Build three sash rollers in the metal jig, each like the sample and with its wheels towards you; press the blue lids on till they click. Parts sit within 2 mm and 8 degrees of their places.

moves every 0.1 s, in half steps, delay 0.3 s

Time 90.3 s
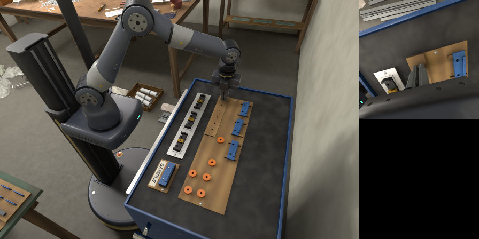C548 R536672423501600500592499462004e461574419

R469480501
R443486505
R421488508
R410492510
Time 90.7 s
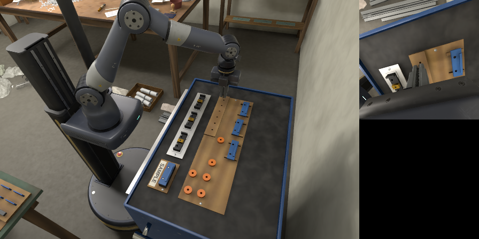C548 R533667423501600500592499462004e457571419

R412496509
R434500506
R461502502
R481502501
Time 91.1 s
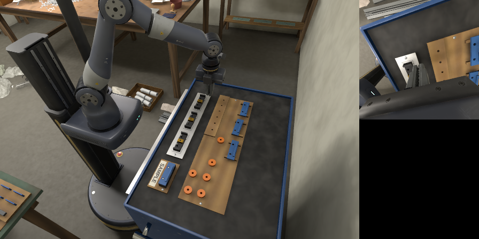C548 R516665425502600500592498462004e443562419

hold
hold
hold
hold
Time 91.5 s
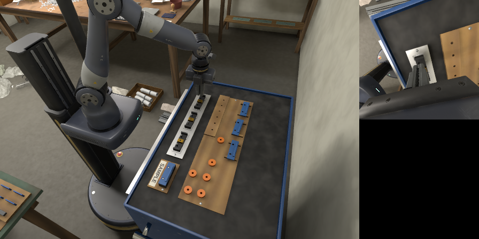C548 R510666426501600500592499462004e440560419

R499506498
R497512499
R497514499
R499512498
R499510498
R499508498
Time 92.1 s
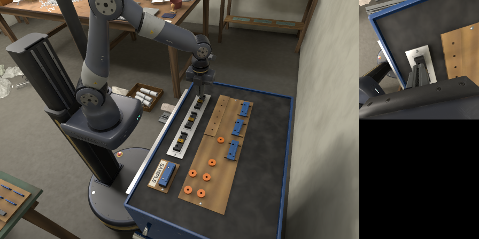C548 R510668426501600500592499462004e441561420

R497508499
R497506499
hold
hold
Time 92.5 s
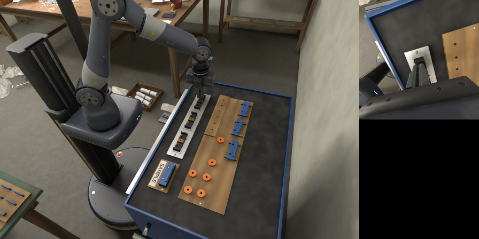C548 R511670426501600500592499462004e442561420

R499500498502500499510
hold
R499500498500500500500
R497498499
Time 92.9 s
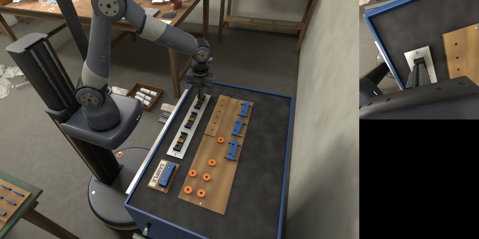C548 R511671426501600500592499462009e442561420

R497496499
R497482499
R499472496500500500522
R499478484
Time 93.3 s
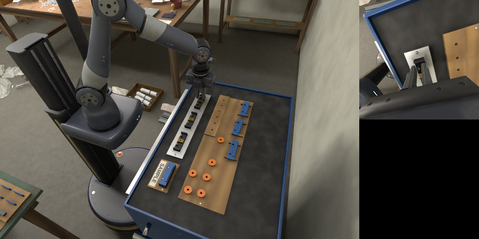C548 R510671426501600500592499462014e442561420

R500492464
R502498431
R503500404
R504500391
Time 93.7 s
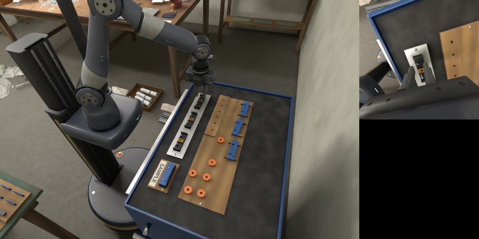C548 R511667422501600500592499462033e440560418

R503500387
R504498384
R505498386
R506498383
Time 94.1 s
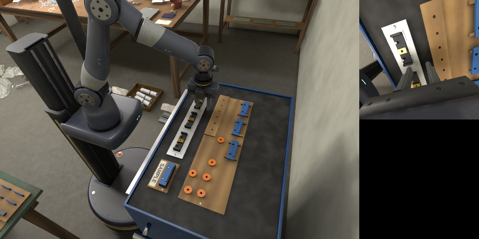C548 R512667400501600500592499462036e441561409

R504500384
R504500384
R505500386
R505504388
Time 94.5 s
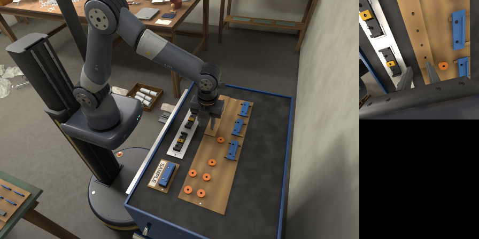C548 R513667371501600500592499462036e444564399

R504510398
R502514424
R500512454
R499506481
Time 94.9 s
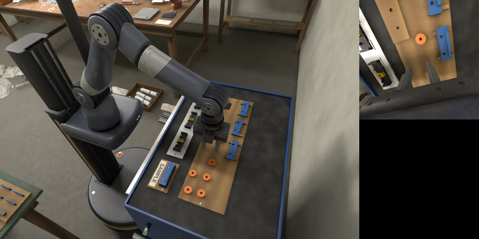C548 R514668350501600500592499462036e449570387

hold
hold
hold
hold
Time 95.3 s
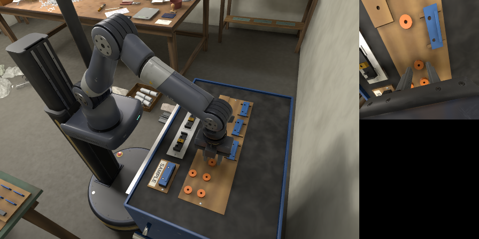C548 R514670344501600499592499462036e450573384

hold
hold
R499498503
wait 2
R497500499
R497506499
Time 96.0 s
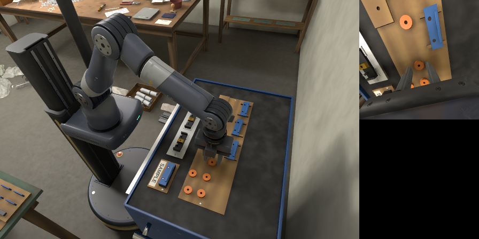C548 R514670344501600499592499462036e450572384

R497516499
R497520499
R497518499
R497510499
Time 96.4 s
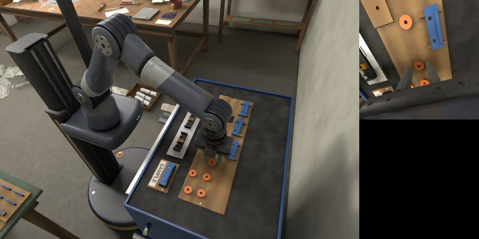C548 R514672344501600499592499462036e451573384

hold
R498500501
R498498501500500500478
hold
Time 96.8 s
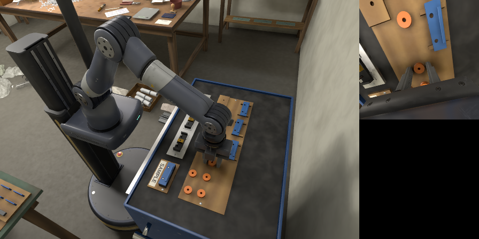C548 R514674344501600499592499462036e451574383

hold
hold
hold
hold
R498480501
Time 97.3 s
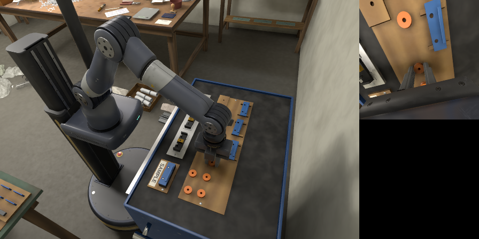C548 R514674344501600500592499462025e451574383

R499462503
R497464517
R495478535
R494484567
R494488595
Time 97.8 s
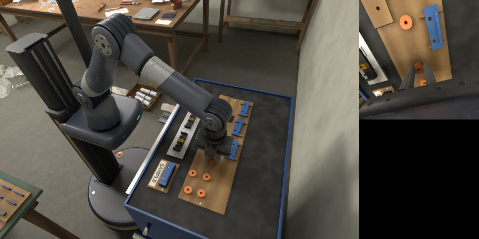C548 R514668346501600499592499462025e449572385

R493492611
R492496617
R492498614
R492500614
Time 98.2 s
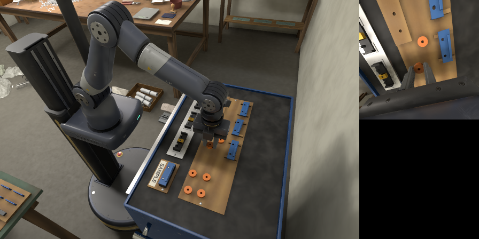C548 R513666364501600499592499462025e446566395

R492500614
R491498612
R492498614
R493500615
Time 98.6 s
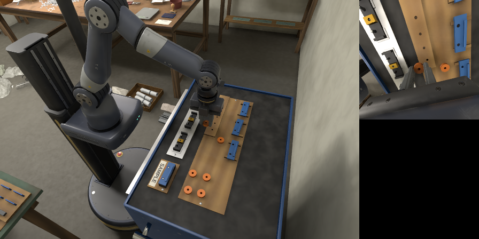C548 R512667389501600499592499462025e443562406

R493498611
R492498602
R494498577
R497500545
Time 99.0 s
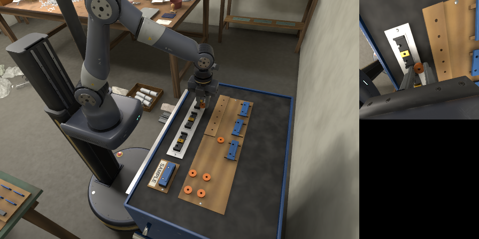C548 R511666414501600499592499462025e440560415

R498500518
hold
hold
hold
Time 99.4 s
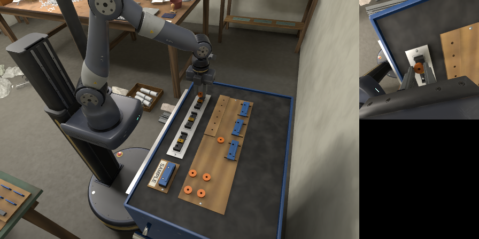C548 R511666426501600500592499462025e440560420

R499498498
hold
R499498496
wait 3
R497502499
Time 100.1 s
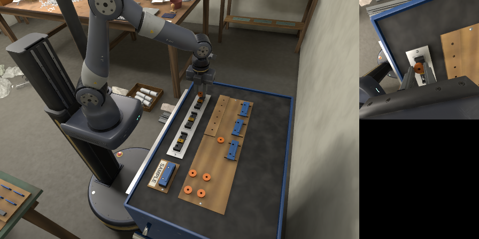C548 R511666426501600500592499462025e440560419

R497506499
R497508499
R499510498
R499510498
R499508498
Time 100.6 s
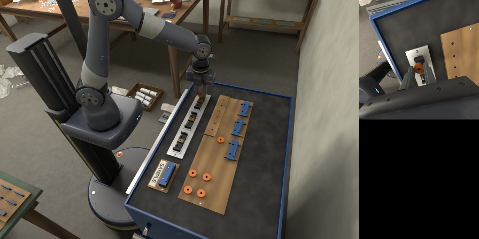C548 R511668426501600500592499462025e441561419

R497508499
R497508499
R497508499
R499508498
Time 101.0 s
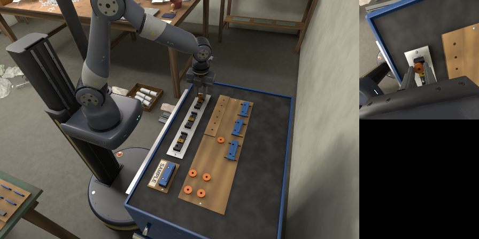C548 R511670426501600500592499462025e442561420

R499506498
hold
hold
R497500499500500500511
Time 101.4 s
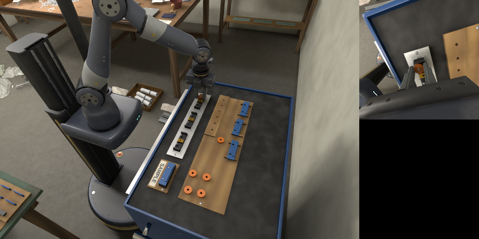C548 R511672426501600500592499462025e443562420

hold
hold
hold
R499488498
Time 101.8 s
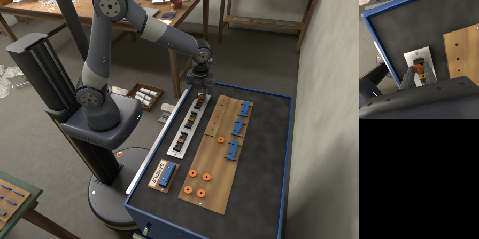C548 R511672426501600500592499462035e443562420

R499470498
R498466489
R498480475
R497496449
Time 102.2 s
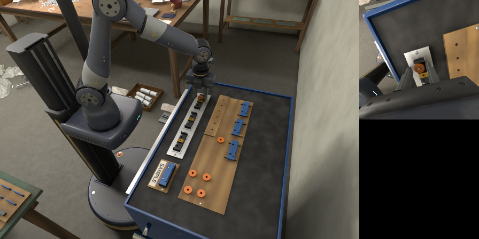C548 R511669426501600500592499462036e442561420

R496500416
R496498394
R497498384
R496500382
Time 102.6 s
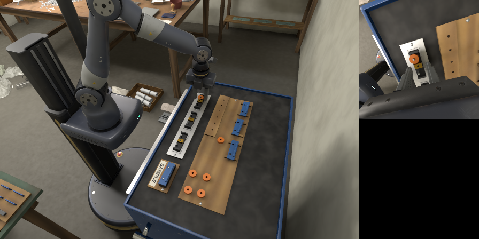C548 R510667415501600500592499462036e440560415

R496500382
R497500384
R497498384
R496498382
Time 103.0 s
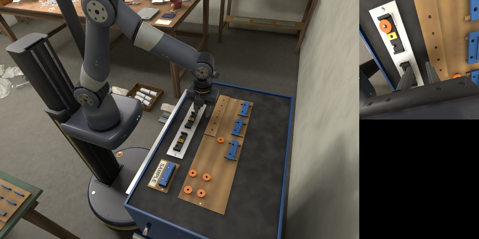C548 R510667390501600500592499462036e441561406

R496500382499500498500
R498500383
R498498383
R496502387
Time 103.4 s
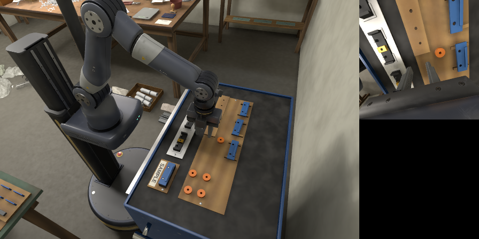C548 R509667361501600500592499462036e443564395

R496508390
R495512407
R496514437
R499510469
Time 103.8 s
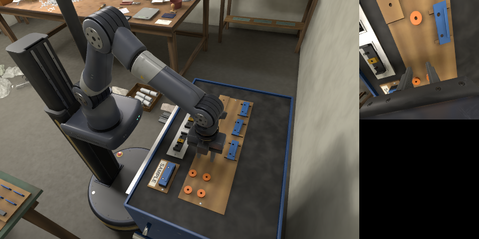C548 R508668339501600500592499462036e446571383

R499504488
R499498498
hold
hold
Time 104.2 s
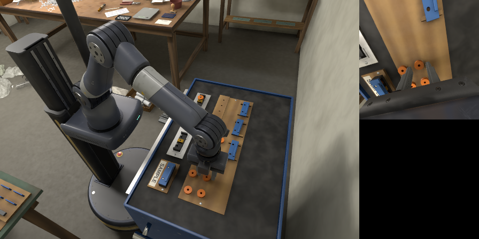C548 R508670330501600500592499462036e448574377

hold
hold
R498498504
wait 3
R498510501
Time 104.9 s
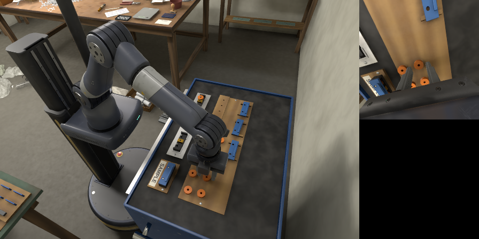C548 R508670330501600499592499462036e448574378

R498520501
R498522501
R498516501
hold
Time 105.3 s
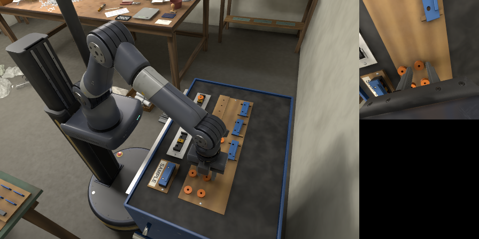C548 R508672330501600499592499462036e448575377

hold
R498498501500500500478
hold
hold
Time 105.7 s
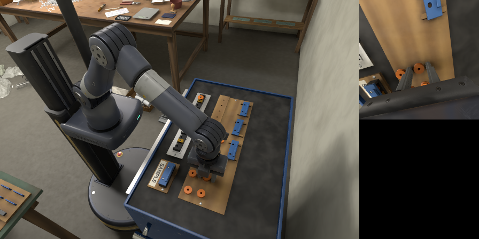C548 R508674330501600499592499462036e449575377

R497500499
hold
hold
hold
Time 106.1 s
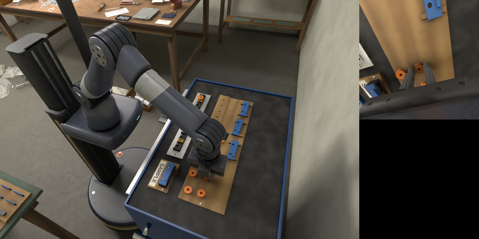C548 R508674330501600499592499462024e449575377

R498480501
R498462504
R497462517
R497476536
R498484569
R497486599
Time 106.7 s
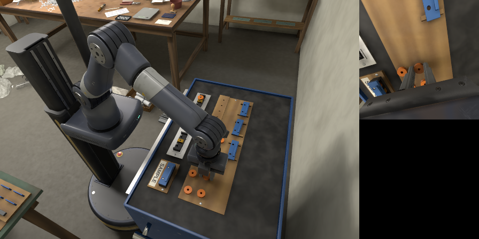C548 R508669331501600499592499462024e447573379

R494492617
R494498620
R494498620
R494498617
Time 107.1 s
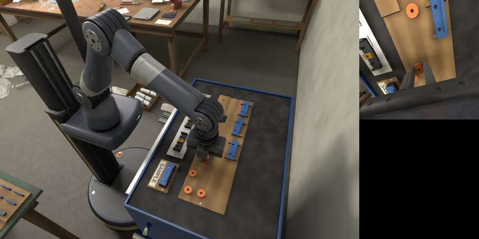C548 R508666348501600499592499462024e444566389

R496498619
R496498619
R496500619
R496500619
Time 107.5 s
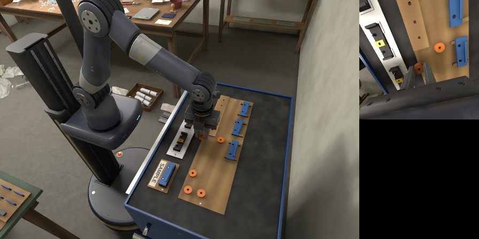C548 R507666378501600499592499462024e440561401

R494498617
R495498607
R496500580
R498498547
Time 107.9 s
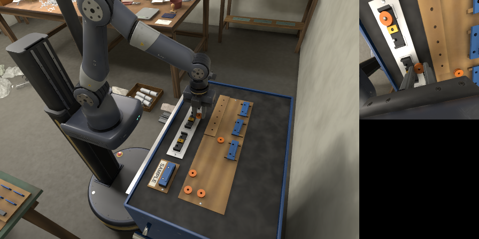C548 R507666401501600499592499462024e437559411

R499498520
hold
hold
hold
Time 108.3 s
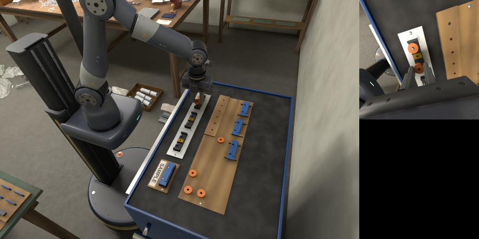C548 R506666416501600500592499462024e437559416

hold
hold
R498500497
hold
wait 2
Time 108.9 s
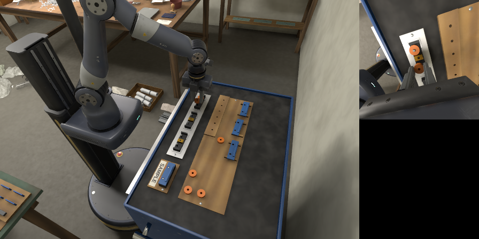C548 R506666416501600500592499462024e437559416

R499500498
R499504498
R499508498
R497510499
R497512499
R497510499
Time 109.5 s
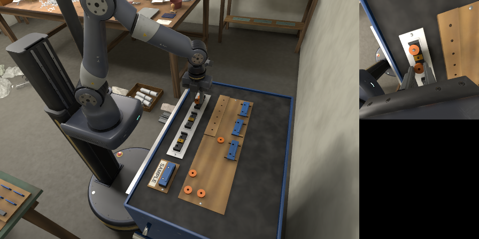C548 R506667416501600500592499462024e437559416

R499510498
R499508498
R499508498
R497506499
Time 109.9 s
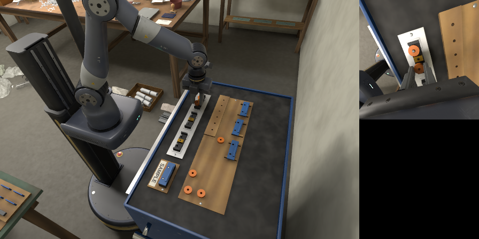C548 R506670416501600500592499462024e439560416

R497504499
hold
R499500498
hold
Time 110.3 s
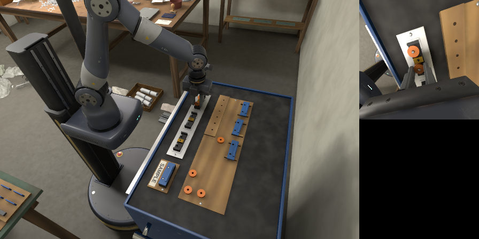C548 R506672416501600500592499462024e440560416

hold
R499500498498500501510
R499500498498500501508
R500500500500500500500
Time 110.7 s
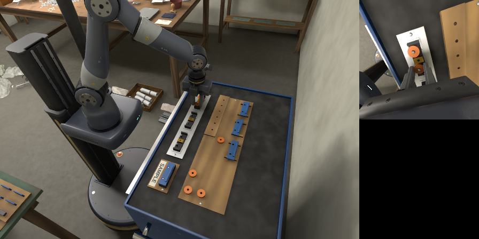C548 R506672416501600500592499462024e440560416

hold
hold
R497486499
R496468498
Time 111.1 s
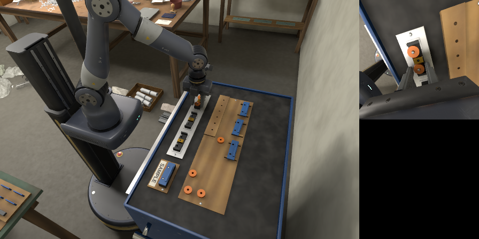C548 R507672416501600500592499462032e440560416

R501468490
R508486476500498500500
R518498452500496500500
R529500425500494500500
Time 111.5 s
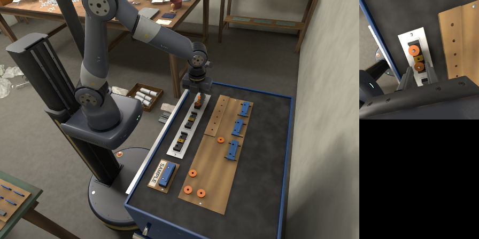C548 R507667415501600499592499462032e437559415

R535500409500492500500
R536500403500492500500
R535498402500494500500
R535498402499494498500
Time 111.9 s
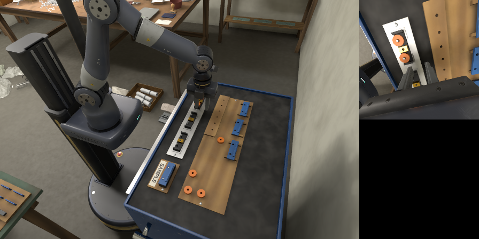C548 R513667401501600500594499466032e442561410

R537504405499492498500
R537510408500492500500
R527512426500494500500
R515512451
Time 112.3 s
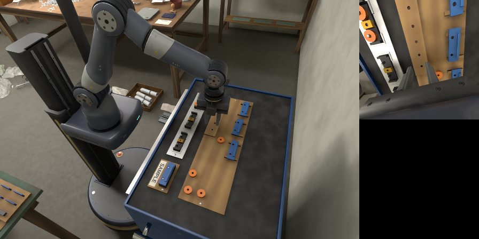C548 R521667379501600500596499471032e450567401

R507508478
hold
R497498499
hold
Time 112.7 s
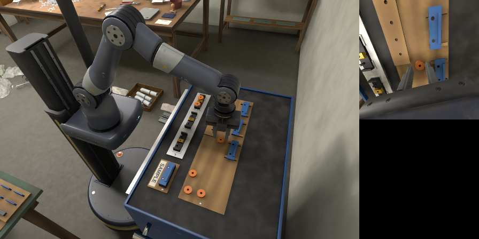C548 R525670368500600500596500474032e455572395

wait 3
R498498501
hold
hold
R497508502499498498500
R497520502
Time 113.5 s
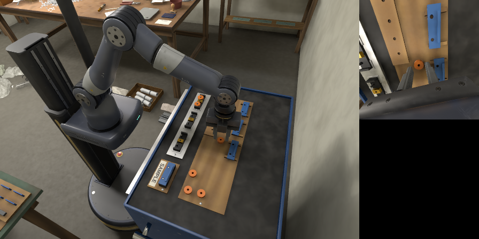C548 R525670368501600500596499474032e455572395

R497520499
R497514499
R497508499
hold
